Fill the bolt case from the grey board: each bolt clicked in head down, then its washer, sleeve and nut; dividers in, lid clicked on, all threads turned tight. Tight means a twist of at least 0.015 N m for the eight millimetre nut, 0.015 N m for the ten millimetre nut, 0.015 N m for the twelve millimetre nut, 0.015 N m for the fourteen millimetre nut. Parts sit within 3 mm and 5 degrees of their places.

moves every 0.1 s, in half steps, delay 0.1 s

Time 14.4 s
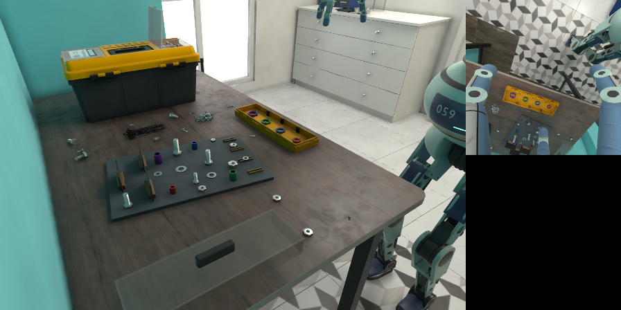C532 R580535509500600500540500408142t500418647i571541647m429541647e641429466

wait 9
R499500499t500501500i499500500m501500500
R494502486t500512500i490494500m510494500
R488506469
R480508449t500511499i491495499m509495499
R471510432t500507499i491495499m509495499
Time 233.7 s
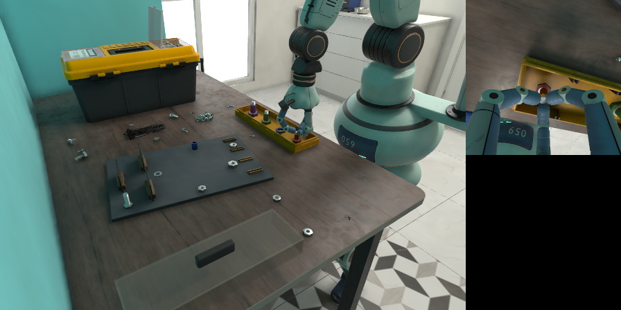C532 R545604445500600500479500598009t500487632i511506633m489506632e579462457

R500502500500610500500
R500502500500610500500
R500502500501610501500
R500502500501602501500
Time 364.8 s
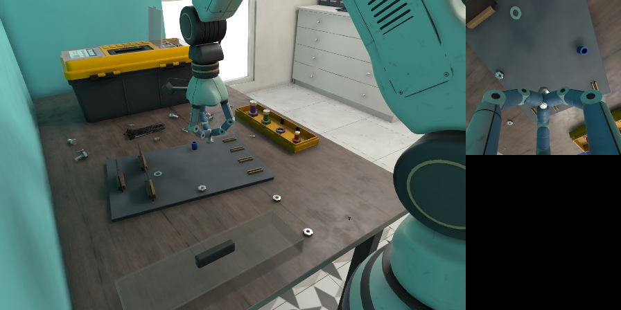C532 R489587418500600499559501581005t500490632i509505631m490505632e526473359

R574500570
R574500570501496499500
R576500569
R574500570500496500500
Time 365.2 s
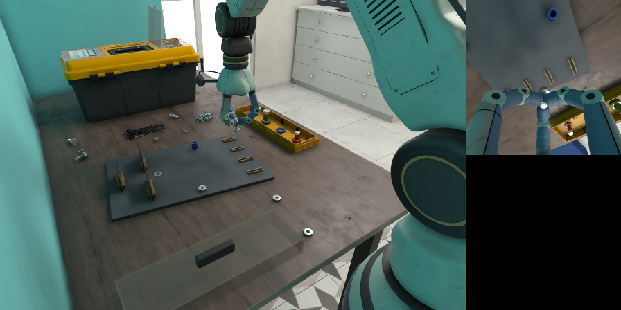C532 R505587433500600499557501582005t500490632i509505632m490505632e531476367

R574500570500496500500
R574500570
R574502567501498499500
R570504563501496499500
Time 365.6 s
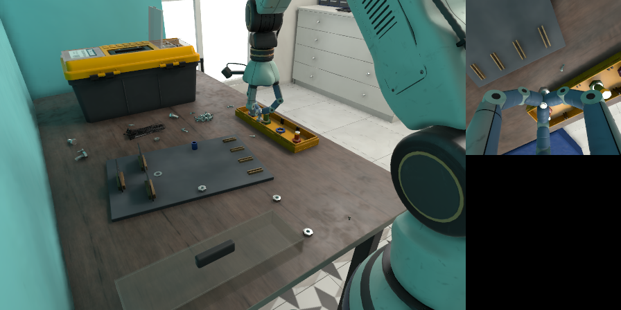C532 R522587449500600499555501583005t500490632i509505632m490505632e537480376

R561504557500496500500
R551506548
R540510536
R526512525
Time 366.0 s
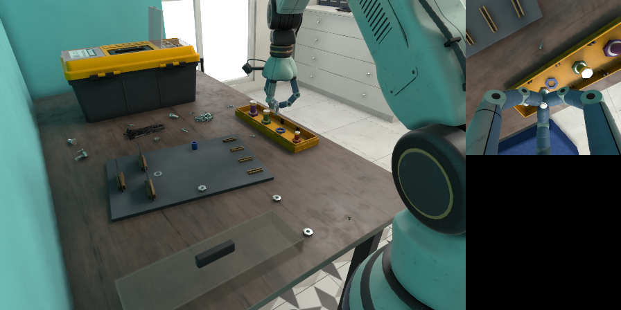C532 R533588458499600498554502584005t500490632i509505632m490505632e541484383

R514512514
R507508507501498499500
hold
R500500500
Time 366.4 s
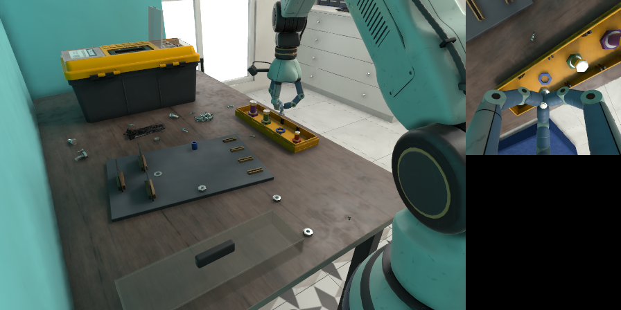C532 R536590461500600499553501585005t500490632i509505632m490505632e542487386

hold
R500502500
R497514500500502497500
R497528500500502492500
R497540500498500487500
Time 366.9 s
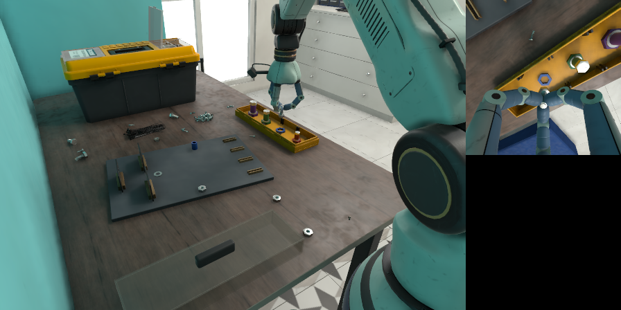C532 R535594461503600499554500584005t500490632i509505632m490505632e541488387

R499548501500500486500
R499540501501502487500
R497528500
R500516500501500496500
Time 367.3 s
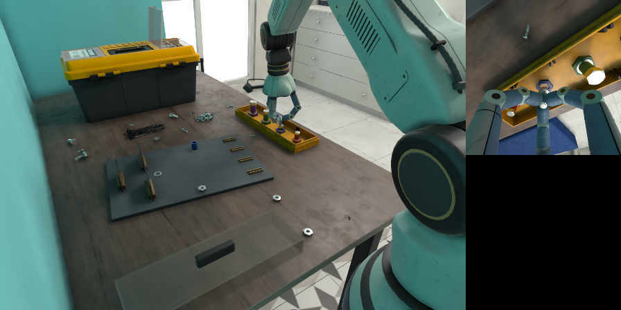C532 R535601461511599498554495584005t500490632i509505632m490505632e538493389

R501508501
R500504500500500500500
hold
R497502500
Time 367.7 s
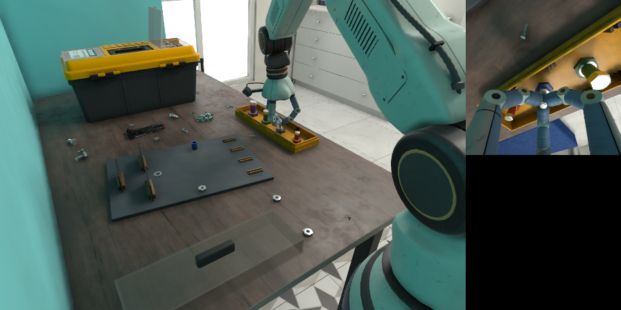C532 R535603461512599499554495584005t500490632i509505632m490505632e538494390

hold
R500502500500500506500
R503504500500500511500
R506506500499500516500
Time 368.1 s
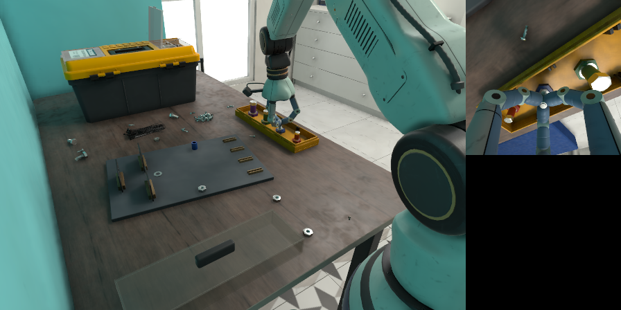C532 R535604461509600499554496584005t500490632i509505632m490505632e538494390

R506506500500500517500
R504504501500500511500
hold
hold
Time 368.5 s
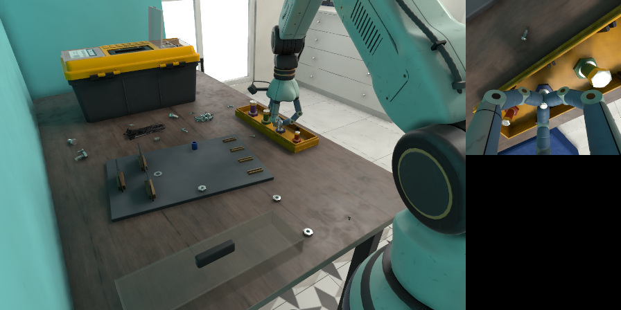C532 R536605462500600499554501584005t500490632i509505631m490505632e541493391

hold
R499510499
R499516499
R500522497
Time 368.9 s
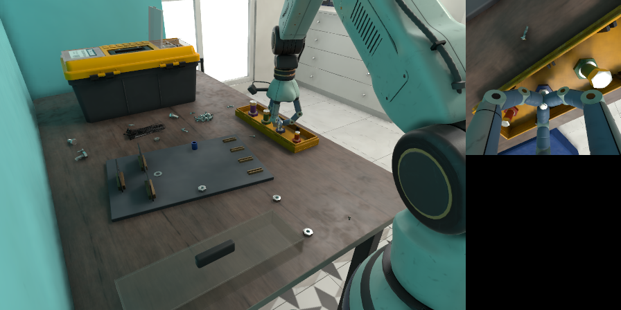C532 R536605462500600499554501584005t500490632i509505631m490505631e541493391

R500524497
R500526500
R500530500
R499532499
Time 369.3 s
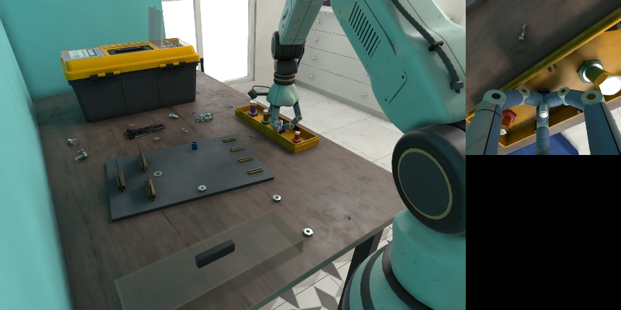C532 R536609462500600499554501584005t500490631i509506631m490504631e541496393

R499534499
R499540499
R500544497
R500544497
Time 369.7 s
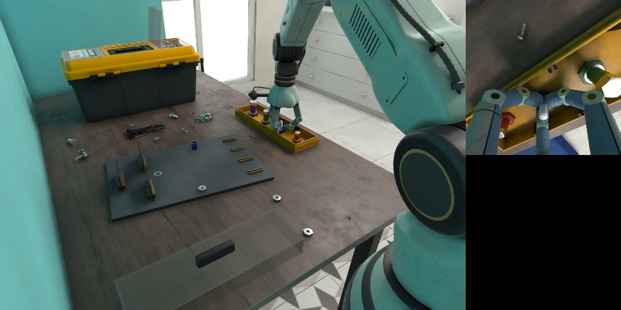C532 R536609462498600498554502584005t500490630i509506630m490504630e542496393

R500542497
R499532499
R499518499
R499506499
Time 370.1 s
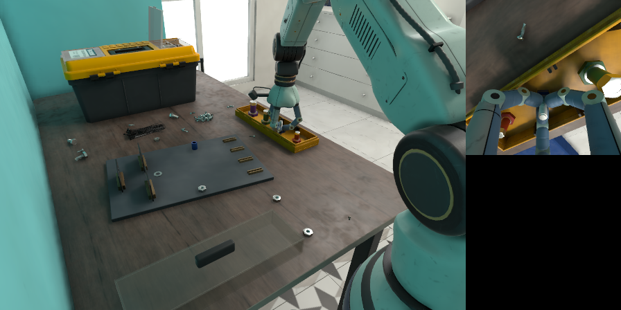C532 R536609462498600498554503584005t500490630i509506630m490504630e542496393

R499496499
R499494499
Rt500504498i495496497m506498497
hold
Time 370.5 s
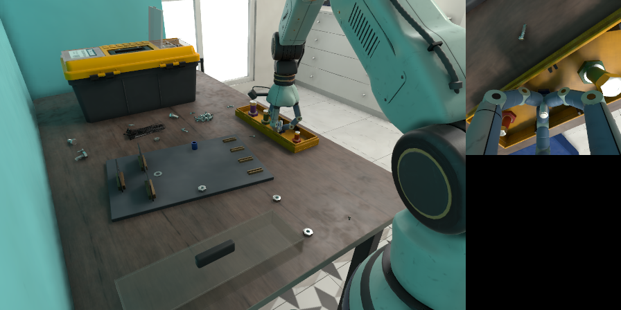C532 R536609462500600498554502584005t500490632i509507632m490505632e541495392

hold
Rt500502499i497498498m503498498
Rt500499500i499500500m500499500
Rt500498500i502501500m498501500
Rt500496500i504502500m497502500
Rt500488501i510505500m491506500
Rt500486501i509504500
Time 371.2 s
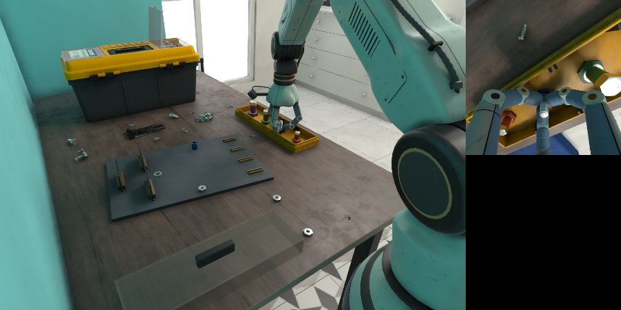C532 R536608462500600498554501584010t500488632i511508632m488506632e541495392

Rt500486501i506502500m495504500
Rt500487502m496504501
Rt500487503i502500501m496505502
Rt500487504m495506502
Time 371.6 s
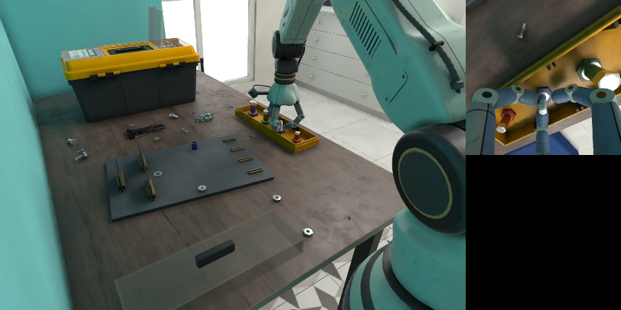C532 R536608462500600498554502584022t500482629i518511632m484507631e541495392

R497500497t500488505m495506503
R497484497t500491505m496505502
R494460494501502499500t500488504i499500500m499502501
R486436489501506499500t500498500i496498498m504497498
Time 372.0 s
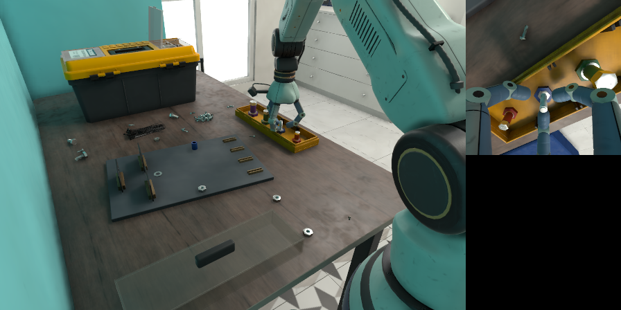C532 R536605461500600498554502584036t500469634i519511633m479513633e541492390

R466436478500508500500t500504498i494496496m508494496
R439456460500512500500t500512498i501500500m501498500
R422478446500512500500t500502499i501500500m500499500
R413490440500512500500t500504498i499500500m502499499
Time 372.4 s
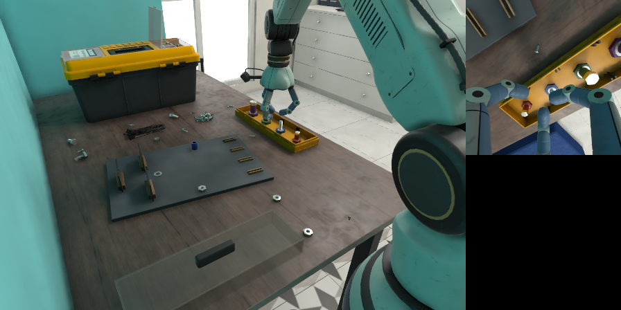C532 R526593455500600499560501580027t500473633i516509631m483510632e537484381

R413496440500512500500t500501499i501501500m499500500
R410500440500512500500t500505499i499499499m502499499
R412500441500512500500t500504501i503502502m497502502
R413500440500512500500
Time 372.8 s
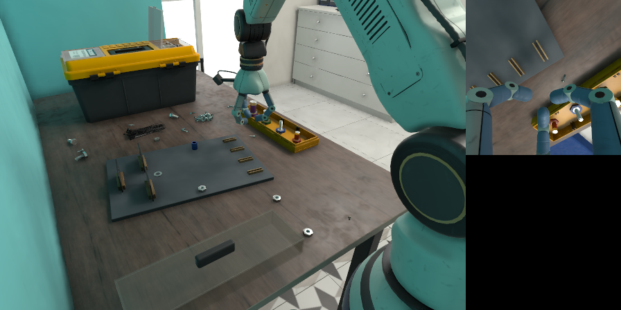C532 R509593443500600499566501575026t500475632i516510631m483509631e531482375

R413500440500512500500
R413500440499512501500
R413500440499514501500
R413500440500512500500
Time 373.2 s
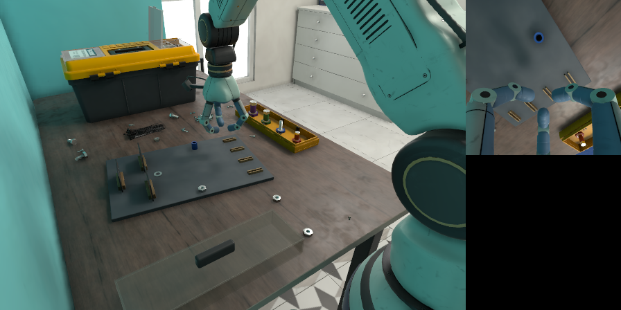C532 R490593430500600499573500568028t500478633i519511633m481511633e523480368

R413500443501512501500
R413500443501512501500
R416502443500512500500
R422502446499512501500
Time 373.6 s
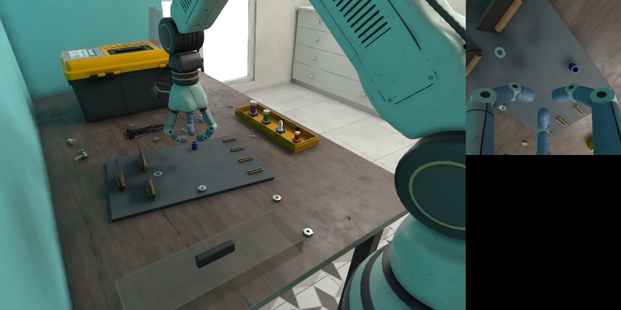C532 R470593418500600500579500561028t500478633i519511633m481511633e516481362

R433504454499510501500
R446506464500506500500
R460510472500506500500
R473514482
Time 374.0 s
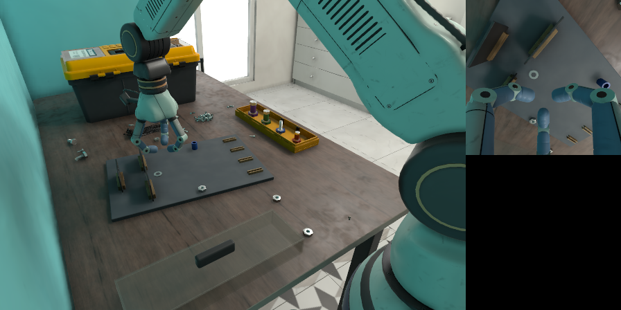C532 R454594407501600500584499555028t500478633i519511633m481511633e509485359

R486512492500502503500
R494506497
hold
hold
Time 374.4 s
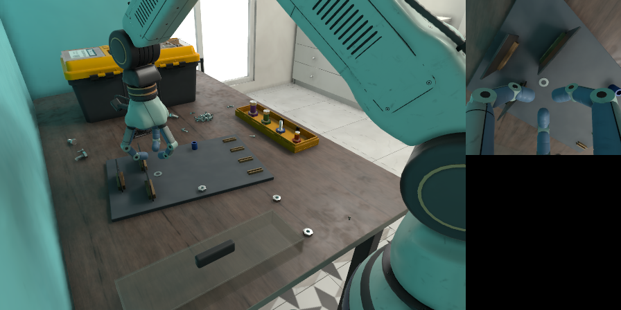C532 R451596405500600500585500553028t500478633i519511633m481511633e508486358

R500512500
R501526501
R501540501
R501546501
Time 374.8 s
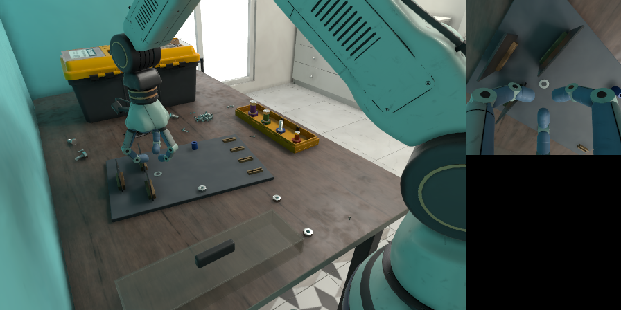C532 R452599405500600500585500553028t500478633i519511633m481511633e506488360

R500544500
R500538500
R500528500
R500518500
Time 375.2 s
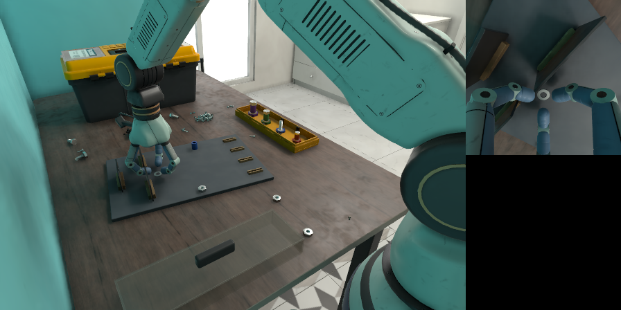C532 R452608405500600500585500553028t500478633i519511633m481511633e504492362

R500508500
hold
hold
Rt500505500i496497500m504497500
hold
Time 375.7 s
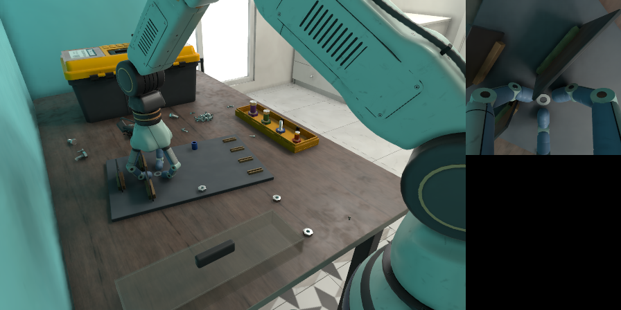C532 R452610405500600500585500553028t500478633i519511633m481511633e503492362

Rt500505500i496497500m504497500
Rt500504500i496497500m505498500
Rt500504500i496498500m504498500
Rt500504500i496498500m504498500
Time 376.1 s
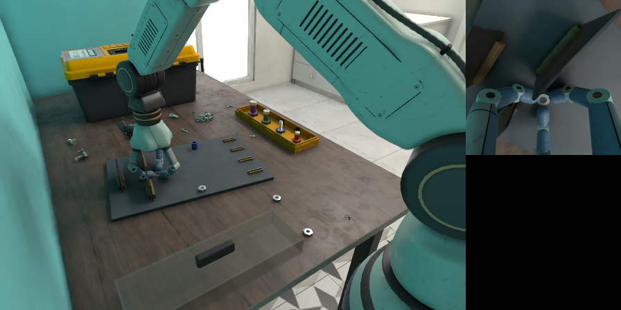C532 R452610405500600500585500553018t500483633i515508633m485508633e503492362

Rt500504500i495498500m504497500
Rt500500499i498499499m502499499
R500502500t500502498i496497497m504497497
Rt500503497i495497496m505497496
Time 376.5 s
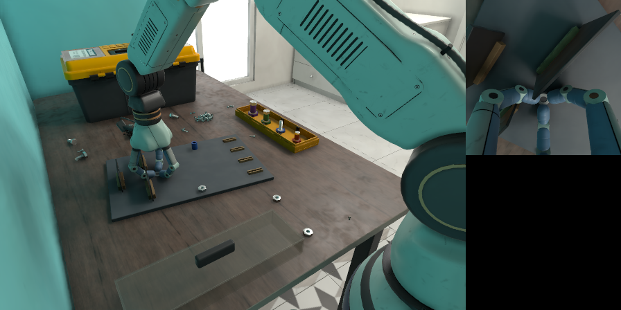C532 R452610405500600500585500553014t500485633i513507633m487507633e503492362

hold
hold
R500490500t500503498
R500474500
R500452500500498500500
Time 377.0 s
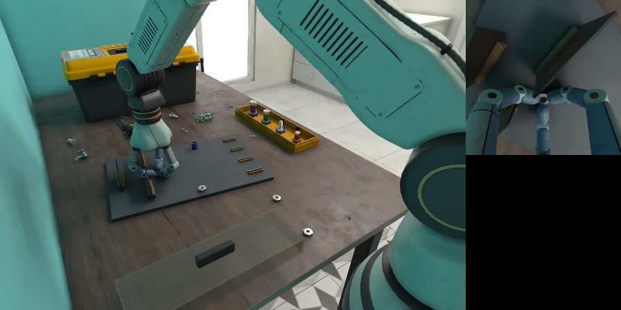C532 R452608405500600500585500553014t500485633i513507633m487507633e504492362

R506438503
R530438521499494499500
R555448538499488499500
R574468550500488500500
